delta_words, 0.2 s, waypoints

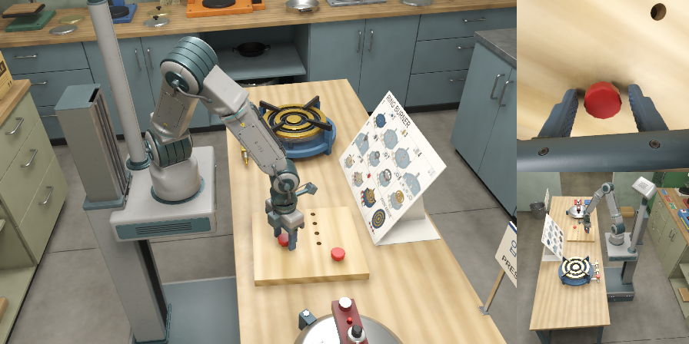R 31 877 842, 0 100 0, 58 0 -81, 54. Base. Camera 922, -3 60 80, 100 5 0

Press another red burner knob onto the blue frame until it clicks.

R down 1 B500500500
